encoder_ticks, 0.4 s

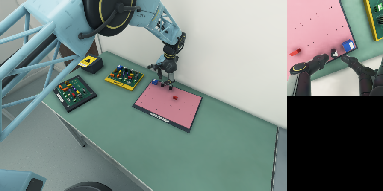R joints 41 60 8 68 -2 50 -70, 764 -481 70, 8 6 -100, 82 57 10, 33, tips 0 -29 176, 30 125 157, 0 27 178, -30 122 159. Torso joints 562. Camera 96 -399 674, 66 4 -75, 7 -100 1
2509,2734,2142,2821,2021,2620,1252,33,0,-29,176,30,125,157,0,27,178,-30,122,159,562

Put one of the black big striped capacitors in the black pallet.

2510,2749,2144,2818,2018,2610,1242,29,0,-27,176,30,124,157,0,25,178,-30,123,158,562
